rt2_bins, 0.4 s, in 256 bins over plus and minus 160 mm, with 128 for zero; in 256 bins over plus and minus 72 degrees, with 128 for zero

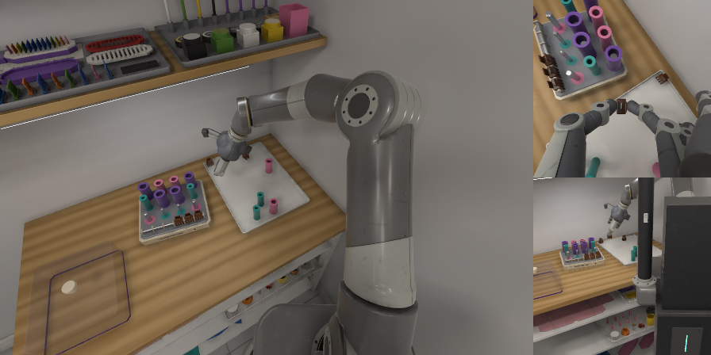R 628 348 134, 6 46 -89, 100 -8 3, 14, tips 0 -21 176, 30 119 161, 0 17 179, -30 116 164. Base. Camera 18 158 779, 66 2 -75, 3 -100 0

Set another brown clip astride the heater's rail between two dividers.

0 100 140 128 128 127 186 237 128 128 128 128 128 128 128 128 128 128 128 128 128 128 128
